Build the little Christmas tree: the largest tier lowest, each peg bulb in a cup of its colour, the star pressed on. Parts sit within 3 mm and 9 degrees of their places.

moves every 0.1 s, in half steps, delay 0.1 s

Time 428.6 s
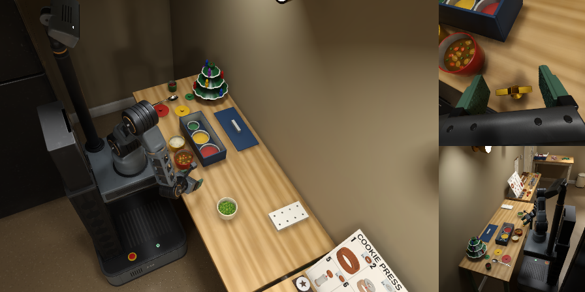C552 R485828460542562566584500446076e441719450

R500516502
hold
hold
R500500500500500500460
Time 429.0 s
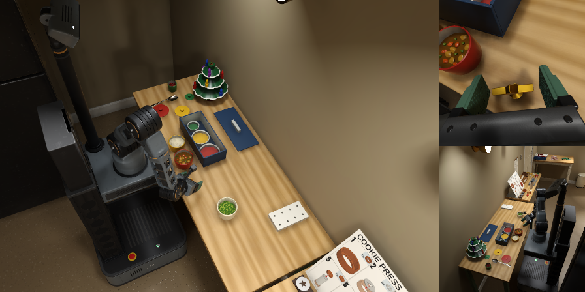C552 R485832460543562566584500446076e443721447

R500500500500500500460
R500500500500500500460
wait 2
R500500500500500500460
R500500500500500500460
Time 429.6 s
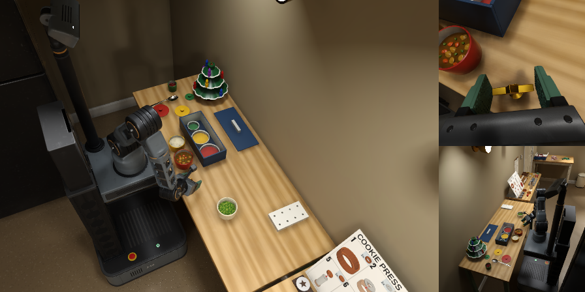C552 R485832460542562566584500446060e443721447

R500500500500500500490
R500500500500500500490
R500500500500500500490
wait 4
R504484501
R507470504496498499500
